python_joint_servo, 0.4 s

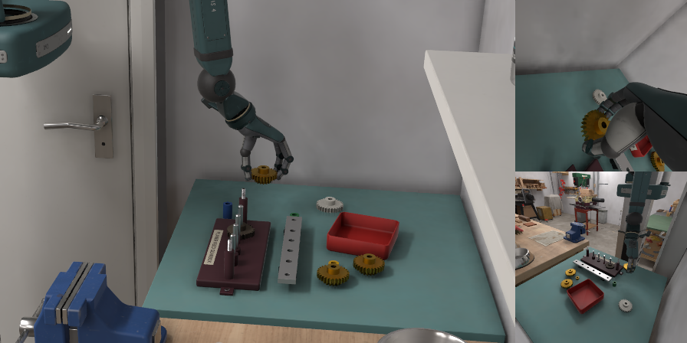R joints -25 67 106 -30 0, 522 234 98, -1 -1 -100, 90 43 -1, 47, tips 14 15 124, 21 76 125, 4 77 126. Torso joints 936. Camera 639 -1455 775, -7 93 -37, 100 9 3
arm.servo_j([-0.438, 1.175, 1.851, -0.522, -0.003])
arm.gripper.move(0.047)
arm.move_thumb(0.014, 0.015, 0.124)
arm.move_index(0.021, 0.076, 0.125)
arm.move_middle(0.004, 0.077, 0.126)
torso.move(0.936)

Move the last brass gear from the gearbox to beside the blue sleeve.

arm.servo_j([-0.440, 1.399, 1.671, -0.580, 0.000])
arm.gripper.move(0.032)
arm.move_thumb(0.015, 0.032, 0.122)
arm.move_index(0.020, 0.066, 0.124)
arm.move_middle(0.005, 0.069, 0.123)
